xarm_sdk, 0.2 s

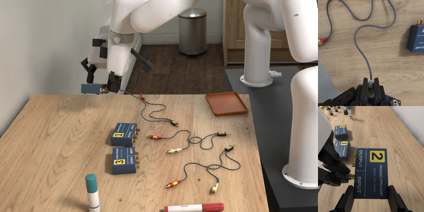R 629 -26 106, 19 74 -65, 97 -24 0, 59. L 579 32 114, 20 -6 -98, 24 97 -1, 11. Camera 456 1450 718, -1 -90 -44, -100 3 -4
right.set_servo_cartesian([628.8, -25.8, 105.8, 179.6, -49.7, 76.4])
right.set_gripper_position(567)
left.set_servo_cartesian([578.8, 31.6, 114.3, -179.3, 12.0, 166.3])
left.set_gripper_position(102)

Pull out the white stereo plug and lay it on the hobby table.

right.set_servo_cartesian([629.0, -26.2, 106.7, 179.7, -50.1, 76.2])
right.set_gripper_position(461)
left.set_servo_cartesian([578.2, 31.9, 114.0, -179.3, 12.0, 166.3])
left.set_gripper_position(0)
